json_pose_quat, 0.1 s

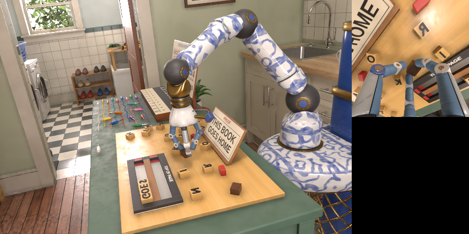R 483 64 67, -4 -2 -100, 96 29 -5, 26, tips 0 -18 145, 21 8 146, -21 9 146. Base. Camera 645 862 480, -16 -92 -35, -97 21 -11
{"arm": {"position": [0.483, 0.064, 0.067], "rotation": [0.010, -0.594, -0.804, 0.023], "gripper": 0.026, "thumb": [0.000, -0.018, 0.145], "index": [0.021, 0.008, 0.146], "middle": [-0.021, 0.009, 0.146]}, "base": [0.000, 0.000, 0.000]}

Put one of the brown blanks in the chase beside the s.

{"arm": {"position": [0.523, 0.075, 0.080], "rotation": [-0.010, -0.446, -0.894, 0.028], "gripper": 0.011, "index": [0.012, 0.007, 0.144], "middle": [-0.013, 0.007, 0.144]}}
